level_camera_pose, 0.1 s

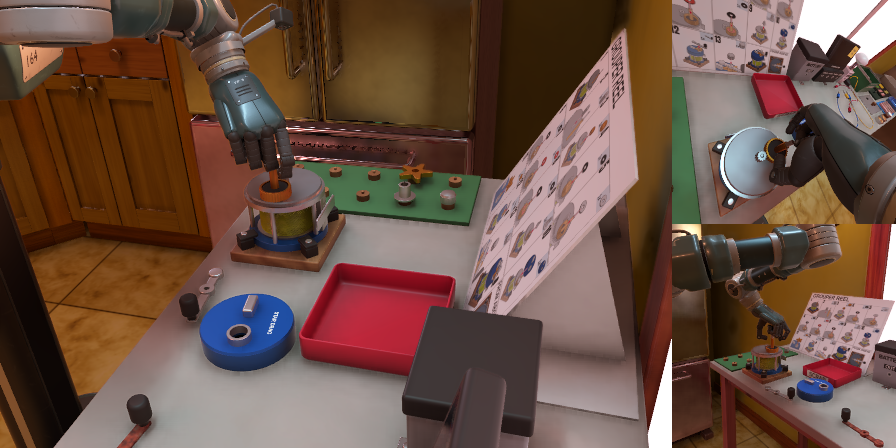R -109 422 835, 8 100 5, 47 0 -88, 23, tips 17 21 107, 16 73 109, 6 45 66, -10 42 58, -22 41 53. Base. Camera 554, -3 52 85, 100 6 0
R473605459508600505547500412023t500500500i500500500m500500500r500500500l500500500 B500500500

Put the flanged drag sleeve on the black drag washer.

R476596461508600505547500412023t499500500i500500499m500500506r500499503l501498505
